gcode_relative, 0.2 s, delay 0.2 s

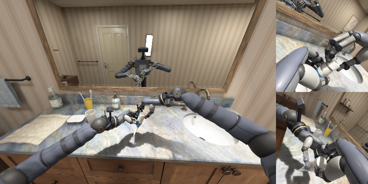R 569 -1 1101, -2 35 -94, 43 85 31, 29, tips 15 25 124, 21 69 126, 4 69 126, -12 64 122, -28 66 109. L 572 15 1061, -1 -94 -34, -100 4 -8, 28, tips 16 -24 124, 21 -67 125, 4 -68 125, -13 -68 122, -28 -65 110. Camera 143 5 1433, 91 5 -41, 5 -100 0

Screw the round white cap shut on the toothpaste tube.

T1 G91 G1 X0.6 Y-0.3 Z-0.2 A-1.1 B5.4 C-16.1 S13.9
T2 G91 G1 X0.0 Y0.0 Z0.0 A0.0 B0.0 C0.0 S13.1
